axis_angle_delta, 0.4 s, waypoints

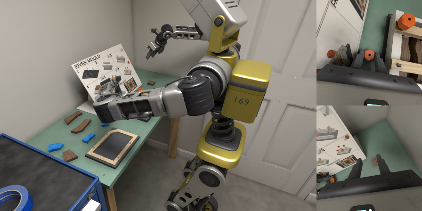R 530 -347 205, 58 -10 -81, -18 -98 0, 42. L 524 -54 20, 4 -60 -80, -100 -7 0, 30. Base. Camera -71 671 614, 39 -74 -55, -88 -48 2

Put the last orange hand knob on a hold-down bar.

left position: -0.1 0.0 3.1; gripper: 0.0
base: 0.0 0.0 0.0
